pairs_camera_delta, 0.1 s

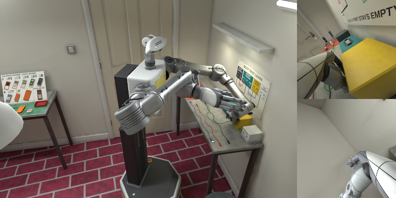R 379 -6 903, 99 8 15, 10 42 -90, 104, tips 9 -10 133, 25 112 135, 7 113 135, -11 113 131. L 658 179 1635, 12 78 61, 14 59 -79, 0, tips 19 -43 121, 19 -66 122, 7 -49 68, -11 -47 60. Base. Camera 1894, -5 -84 -53

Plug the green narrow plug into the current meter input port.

R: position x=-1 y=+0 z=+0 rotation rx=-0.1 ry=+0.1 rz=-0.1 | L: position x=+1 y=-1 z=+0 rotation rx=+0.0 ry=-0.1 rz=+0.1 thumb thumb_x=+4 thumb_y=-15 thumb_z=-6 index index_x=+2 index_y=+15 index_z=-7 middle middle_x=+0 middle_y=+0 middle_z=+0 ring ring_x=+0 ring_y=+0 ring_z=+0 | base forward=+0 left=+0 turn_left=+0.0
